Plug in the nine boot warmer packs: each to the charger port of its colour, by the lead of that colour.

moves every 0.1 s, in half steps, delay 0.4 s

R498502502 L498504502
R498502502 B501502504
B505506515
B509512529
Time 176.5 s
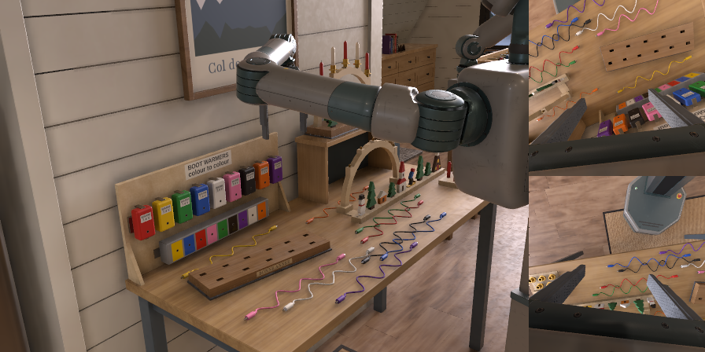C519 R650620665500600500414500449128e719510659 L506612653500600500414500449128e487558574

B514518543
B517523555
B520527565
B521529571
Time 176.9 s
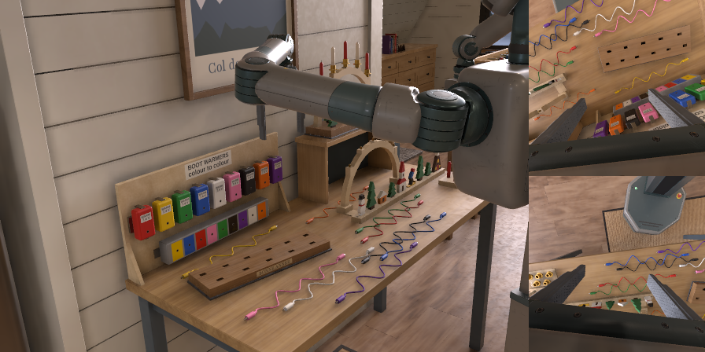C519 R642620666499600500416499445128e710510663 L500611648499600500416499446128e482558568

B521530573
B521530573
B520529570
L498502502 B518526563
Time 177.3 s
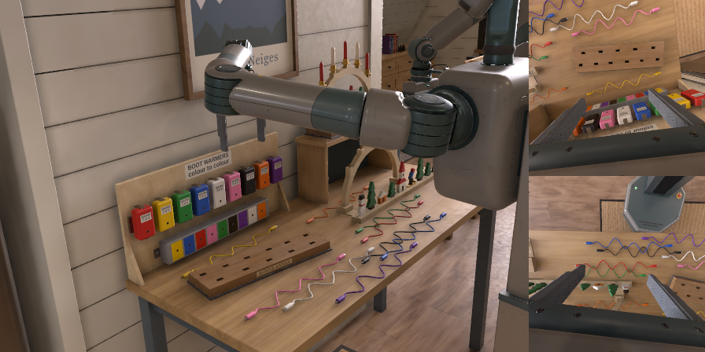C519 R603621665500600500428500431128e671509675 L466612621500600500428500431128e465558539

B518521555
B514516541
B508510526
B502504511
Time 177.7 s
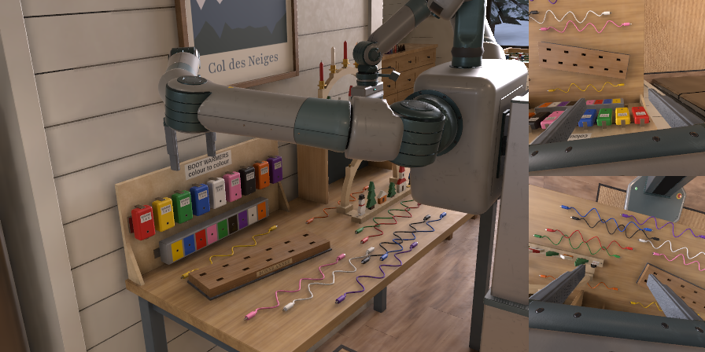C519 R561620654501600500444501417128e629509679 L436613583500600500444500417128e454557504

hold
hold
hold
hold
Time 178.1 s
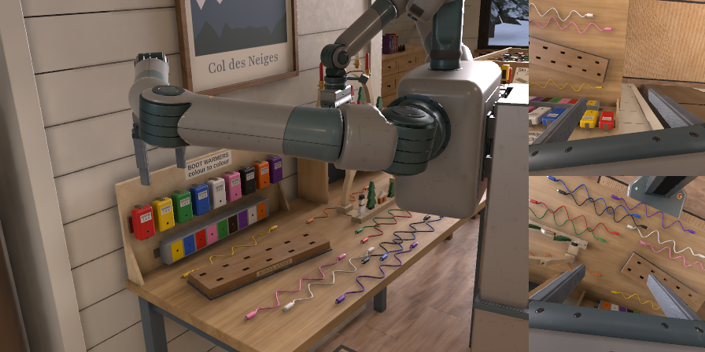C519 R546620649500600500451500413128e613510679 L428612567500600500451500413128e451556489

hold
hold
hold
hold
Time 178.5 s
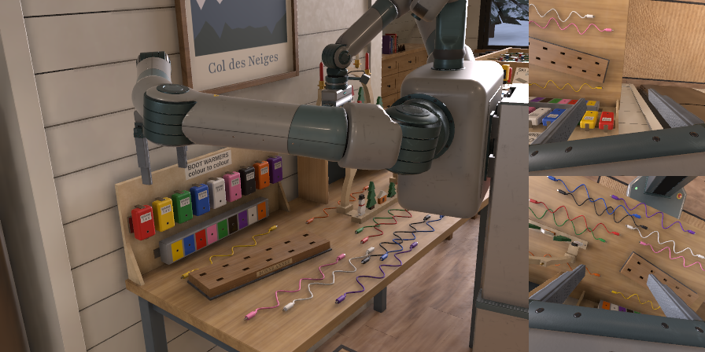C519 R546620649500600500451500413128e613510679 L428612567500600500451500413128e451557489

hold
hold
hold
hold
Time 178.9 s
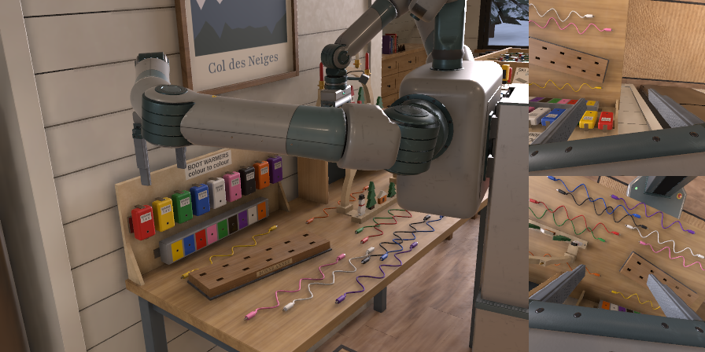C519 R546620649500600500451500413128e613510679 L428612567500600500451500413128e451557489

R499504506500500502500
R496502512501498504500
R492502517501498506500
R484500524503496510500e511488491
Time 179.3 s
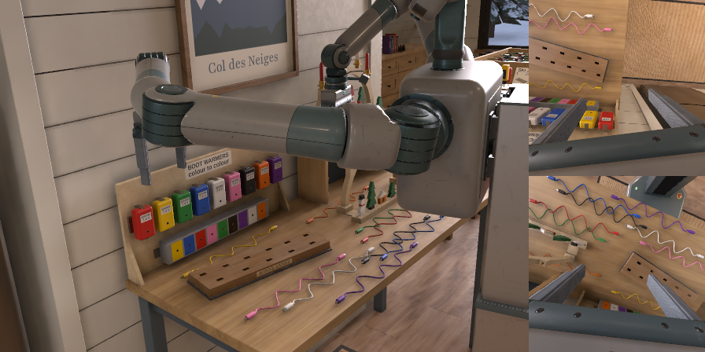C519 R546620649500600500451500413128e613510679 L428612567500600500451500413128e451557489

R479498531504496515500e517488492
R476494539505494519500e525488491
R472492542507492521500e533492495
R471490548509490525500e539496493
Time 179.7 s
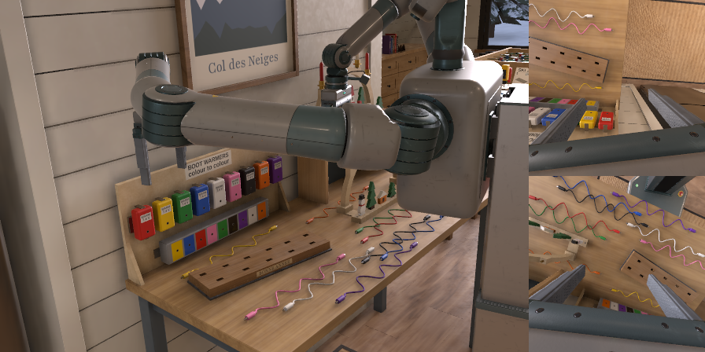C519 R545620651497600501452499412128e615511680 L428612567500600500451500413128e451557489

R466488554510488528500e543498494
R464484557512486532500e549500495
R461478559513484534500e553504495
R461474561517482537500e559508496
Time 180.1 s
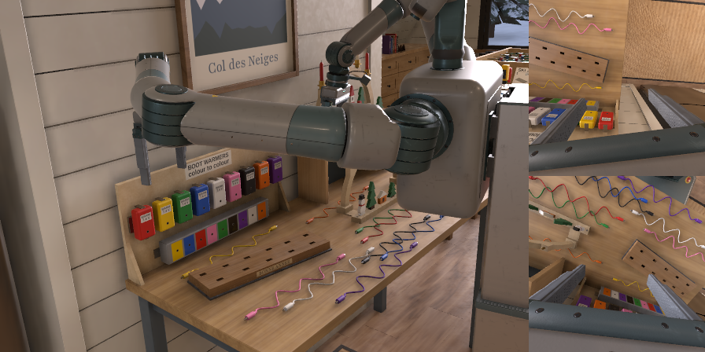C519 R541618657484599504456497410128e621511680 L428612567500600500451500413128e451557489

R461468561519478539500e561512495
R461464559521476539500e565518497
R462460555520474541500e569524498
R465458550522472542500e569530500
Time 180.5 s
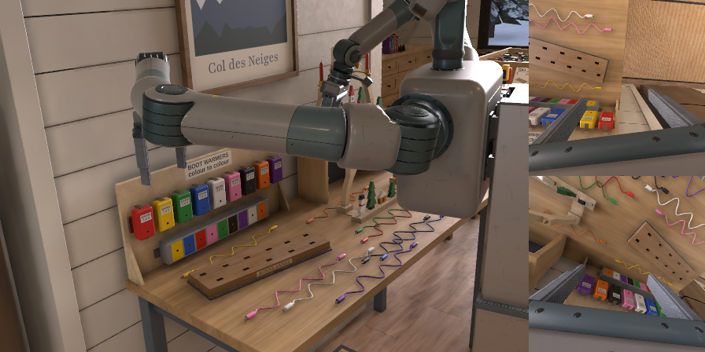C519 R534615666465593509465496406128e631514681 L428612567500600500451500413128e451557489

R466456542524468544500e571538500
R469452532528466544500e569544500
R473452522530462545500e568556502
R475452509532460543500e566566505
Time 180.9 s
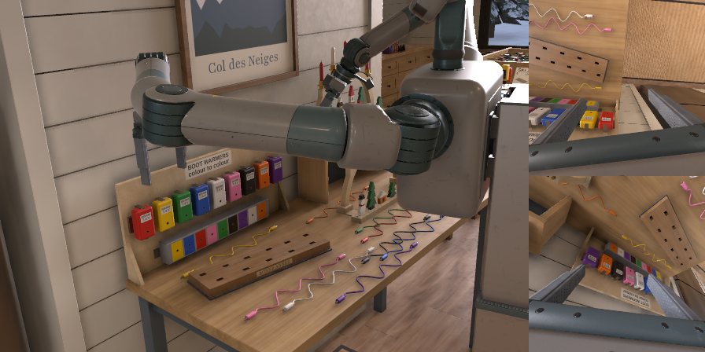C519 R528608675442580512481501402128e643520681 L428612567500600500451500413128e451557489

R477454495534458543500e561576509
R481458479536454544500e557584510
R485462464538452546500e551588509
R487466446540448544500e543596512
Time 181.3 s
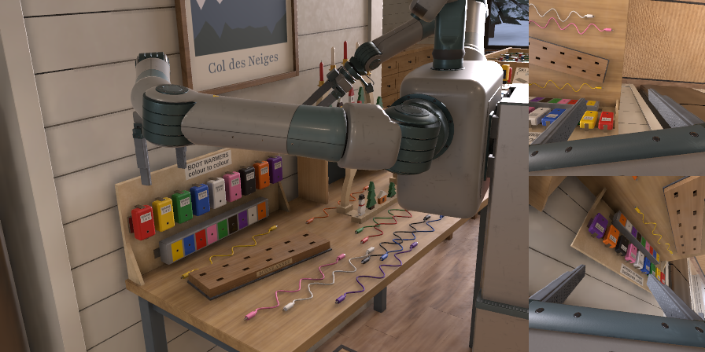C519 R523599679421560509501516401128e655528682 L428612567500600500451500413128e451557489

R492474426542446544500e535596513
R496480411544444545500
R505490396546440545500
R511500382548438543500
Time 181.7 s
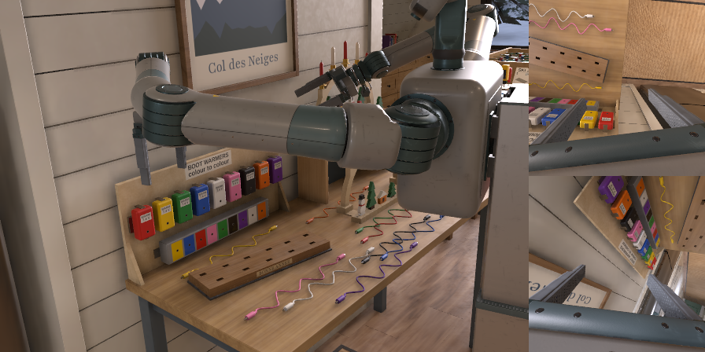C519 R520592673407537495521540411128e663543684 L428612567500600500451500413128e451557489

R518510373548436543500e487592518
R527524364550434543500e477592521
R536536358552430544500e467594520
R544550357555430542500e456584522
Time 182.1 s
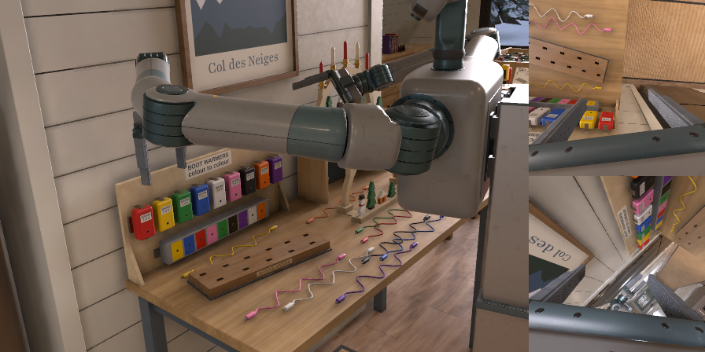C519 R521588656406517469534569436128e666560686 L428612567500600500451500413128e451557489

R552564360555428540500e446576523
R559576367557428540500e436568521
R566590378557426540500e426560522
R568602390559426539500e420556521
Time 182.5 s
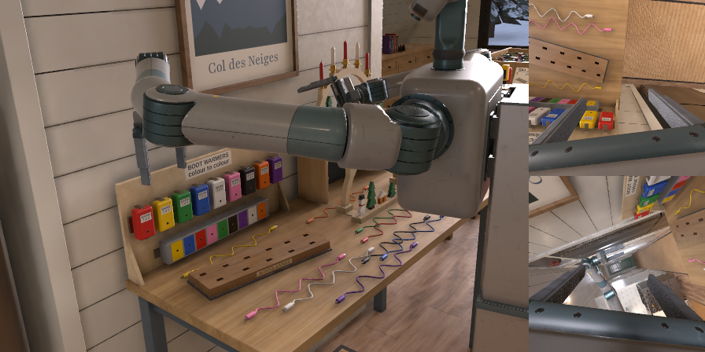C519 R526593631422509438530592475128e661576690 L428612567500600500451500413128e451557489

R569610409559424537500e412548522
R569618429562424535500e406540521
R563624452562426535500e400530518
R558626474562426533500e398520518
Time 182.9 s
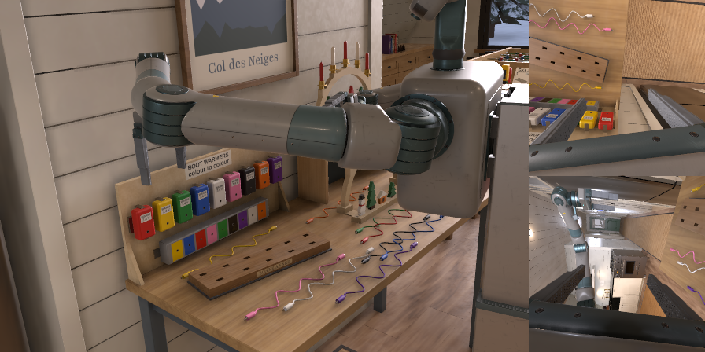C519 R537606609451518415508598517128e650587693 L428612567500600500451500413128e451557489

R551626495562428531500e397510516
R542622518563430527500e395502513
R529616538563432525500e393494511
R518606557563436525500e394486505
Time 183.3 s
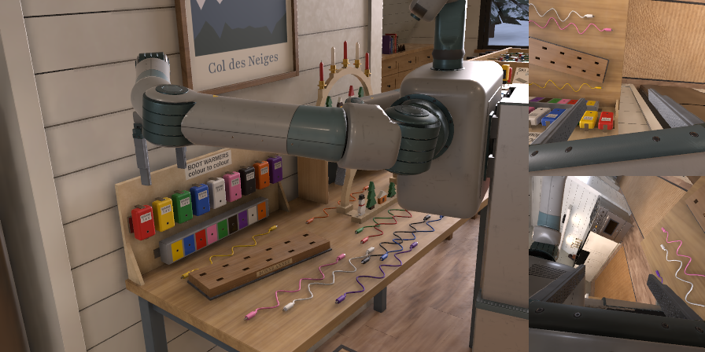C519 R548627598484543411473584546128e635593696 L428612567500600500451500413128e451557489

R506594570563438523500e398480506
R496582582562442521500e403474502
R485568591560446519500e403472498
R476554596558450516500e411466500
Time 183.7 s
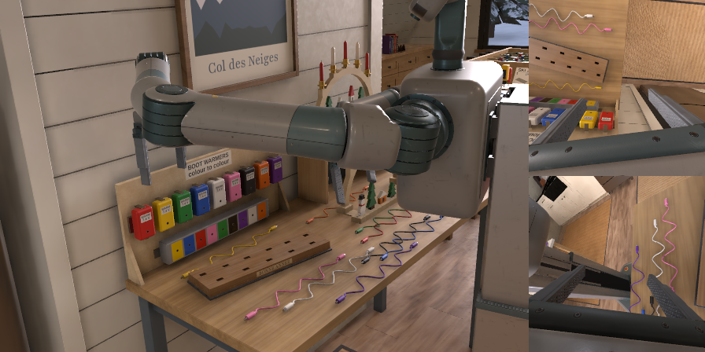C519 R554646602507572431439558554128e619593698 L428612567500600500451500413128e451557489

R470542599556452516500e414462496
R464528598555456514500e414462492
R460516595553460512500e422464493
R459506589549466511500e427464490
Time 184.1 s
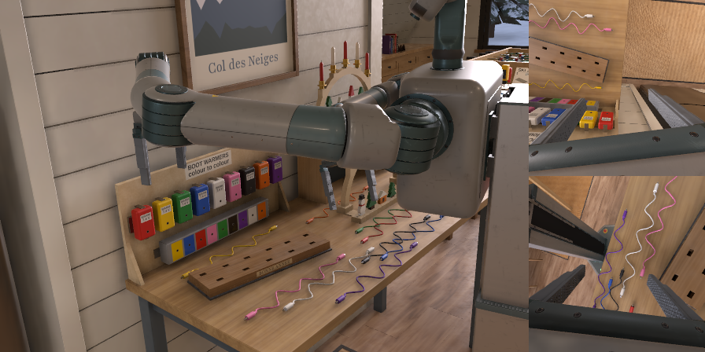C519 R553659616514593465416530546128e606589698 L428612567500600500451500413128e451557489

R460498583545470510500e435464489
R461492577541472508500e439462489
R462488569537476507500e443464488
R465486562533480507500e451470489
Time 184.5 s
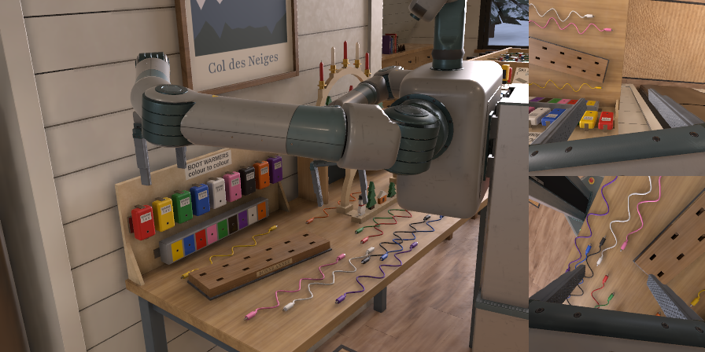C519 R546662632511599498405511530128e595583697 L428612567500600500451500413128e451557489

R468484552527484506500e453474491
R474486543523486505500e461478488
R479488535520488503500e465480491
R484490526514492502500e469480492
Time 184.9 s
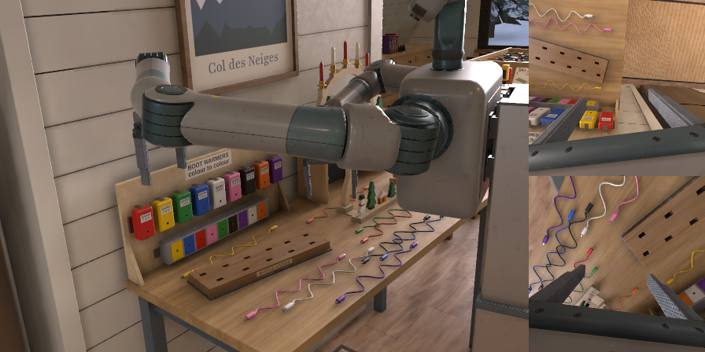C519 R540660644505597522401501517128e588577696 L428612567500600500451500413128e451557489

R490496517508496501500e473486492
R495500509504498501500e482492496
hold
hold
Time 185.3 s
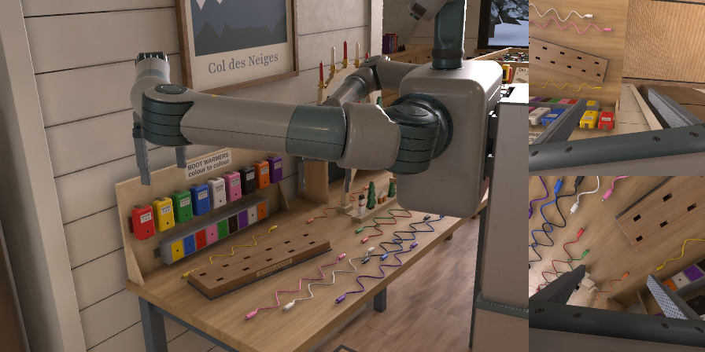C519 R536657650500594534400497509128e585574695 L428612567500600500451500413128e451556489

hold
hold
R497506504
R497508506
hold
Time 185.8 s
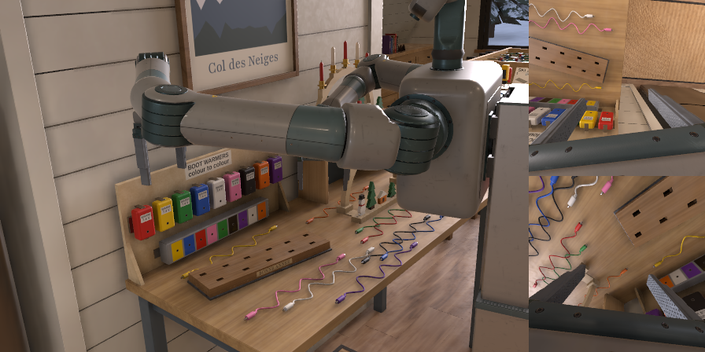C519 R535656651500593536400496508128e584574695 L428612567500600500451500413128e451557489

hold
hold
R486510510500502500460 L503518510500492502460
R473518518502506500460 L504536517502484502460
R456526526502510500460 L507558525501472504460
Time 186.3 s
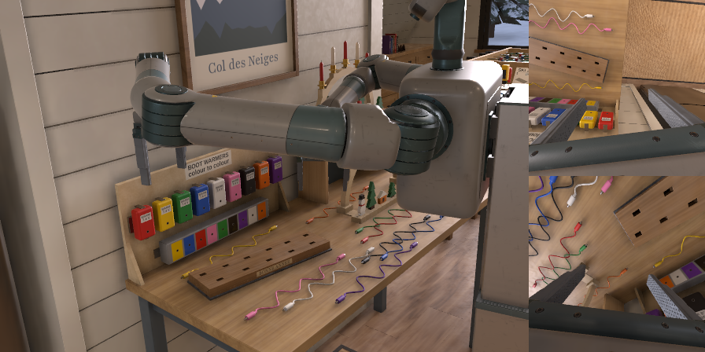C519 R535657651500593536400497508128e584574695 L428612567500600500451500413128e451557489

R445532531504514501460 L508570531501464506460
R439534534504516501460 L509578536503458507460
R438536536504518501475 L509580538503456508476
R436536537506518501500 L511582536503454508500
R436538537506518501500 L511580536501454508500
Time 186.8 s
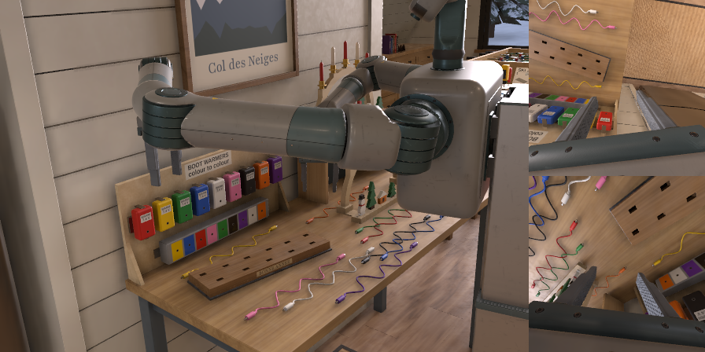C519 R530659654501593537401496512069e581576694 L429618569498600501460500408066e450560491

R436540537506518499500 L509582538501454510500
R434538537506518499500e441514472 L507582537501454510500
R436538535506518499500e440510469 L507584537501454510500
R436538535506518501500 L507584535499454510500
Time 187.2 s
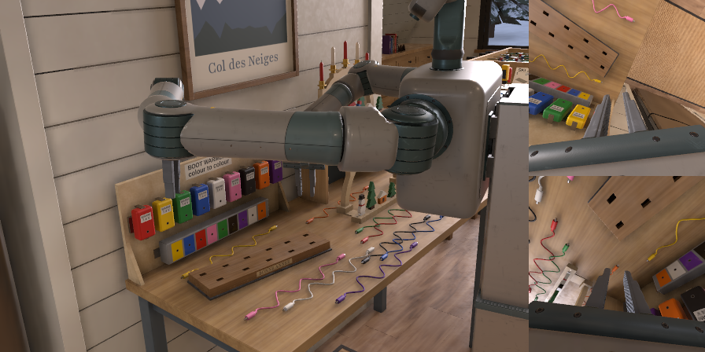C519 R520665659506592539403496522028e573580691 L431631575493600501486500401026e450566495

R437540533506518501500 L507582535499454510500
R437540533506518501500 L507582537499454510500
R443542532506518499500 L507580535497454510500
R449544529506518499500 L506578531497454510500
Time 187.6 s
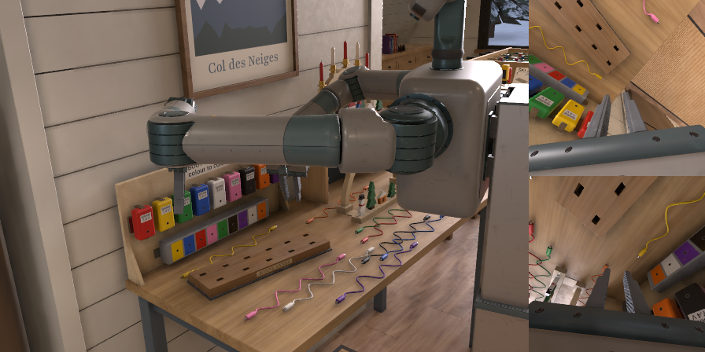C519 R509671665511590542406496533028e564583686 L432645581487599498514500401026e451573502

R460544523506516499500 L503570525495456509500
R471546516506516499500 L502564516495460509500
R482546512504512499500 L500554512497466508500
R489546509504510501500 L501548508497472506500
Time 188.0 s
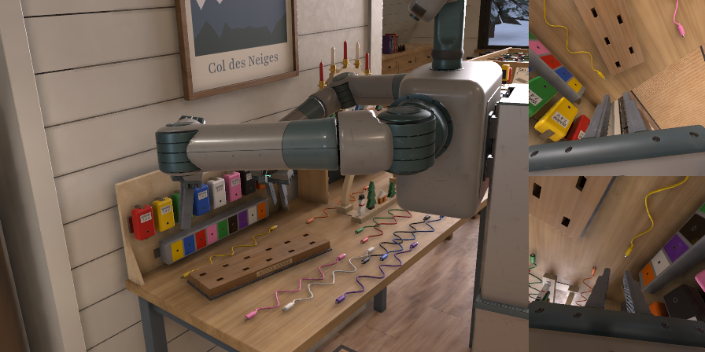C519 R498677671517589543410496544028e555588680 L433658587483598492540500409026e453581512

R493544505502506500500 L499540506497478504500
R495538503502504500500 L501536504497486504500
R498526502
R500516502 L500514502
